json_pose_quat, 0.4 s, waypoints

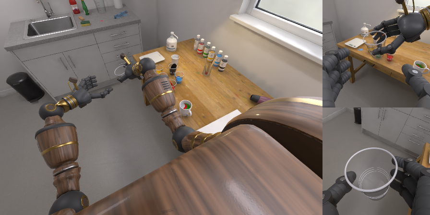R 776 -147 335, 76 31 -58, 50 -84 20, 59, tips 0 -45 145, 23 35 147, 0 32 146, -23 30 146. L 701 -10 364, 49 -85 -21, -87 -50 0, 89, tips 0 55 145, 23 -53 147, 0 -53 147, -23 -53 147. Camera 117 -35 850, 54 -28 -79, -47 -89 0
{"right": {"position": [0.776, -0.147, 0.335], "rotation": [0.031, -0.844, -0.277, -0.458], "gripper": 0.059, "thumb": [0.000, -0.045, 0.145], "index": [0.023, 0.035, 0.147], "middle": [0.000, 0.032, 0.146], "ring": [-0.023, 0.030, 0.146]}, "left": {"position": [0.701, -0.010, 0.364], "rotation": [0.315, 0.673, -0.389, 0.545], "gripper": 0.089, "thumb": [0.000, 0.055, 0.145], "index": [0.023, -0.053, 0.147], "middle": [0.000, -0.053, 0.147], "ring": [-0.023, -0.053, 0.147]}}

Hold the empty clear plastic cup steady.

{"right": {"position": [0.747, -0.098, 0.371], "rotation": [0.118, -0.826, -0.213, -0.508], "gripper": 0.045, "thumb": [0.000, -0.041, 0.145], "index": [0.023, 0.034, 0.147], "middle": [0.000, 0.029, 0.146], "ring": [-0.023, 0.027, 0.146]}, "left": {"position": [0.700, -0.010, 0.365]}}
